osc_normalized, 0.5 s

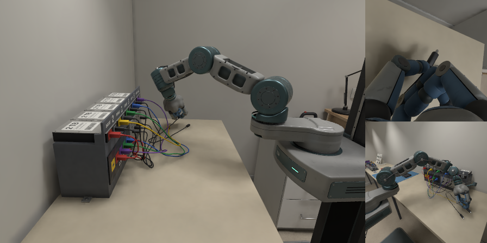R 483 -507 60, -34 -53 -78, -84 53 0, 0, tips 0 -5 155, -23 0 95, 0 9 155, 16 0 125. Base. Camera 574 665 434, -9 -94 -33, -100 8 3

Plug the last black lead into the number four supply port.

[0.033, 0.089, 0.081, -0.016, 0.003, 0.537, 1.00, 0.000, 0.000, 0.000, 0.000, 0.000, 0.000, 0.000, 0.000, 0.000, 0.000, 0.000, 0.000, 0.000, 0.000, 0.000]
